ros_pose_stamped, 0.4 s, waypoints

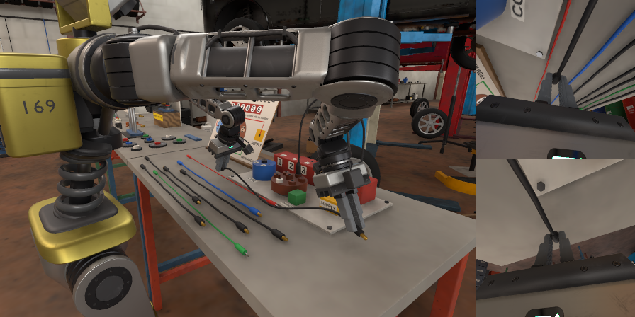R 396 -418 56, -5 -43 -90, 96 -26 7, 14. L 440 92 54, 9 43 -90, -100 3 -8, 14. Base. Camera -126 -638 355, 64 72 -28, 75 -67 -1
right_pose: {position: {x: 0.3961, y: -0.4184, z: 0.0558}, orientation: {x: 0.777, y: 0.588, z: -0.154, w: 0.161}}
right_gripper: {position: 0.0136}
left_pose: {position: {x: 0.4397, y: 0.0919, z: 0.0535}, orientation: {x: -0.684, y: 0.694, z: 0.127, w: 0.187}}
left_gripper: {position: 0.0137}
base: {forward: 0.0000, left: 0.0000, turn_left: 0.000}

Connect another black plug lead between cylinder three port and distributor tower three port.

right_pose: {position: {x: 0.4721, y: -0.3745, z: 0.0853}, orientation: {x: 0.836, y: 0.545, z: 0.029, w: 0.049}}
right_gripper: {position: 0.0000}
left_pose: {position: {x: 0.4693, y: 0.0679, z: 0.0787}, orientation: {x: -0.766, y: 0.640, z: -0.037, w: 0.056}}
left_gripper: {position: 0.0000}
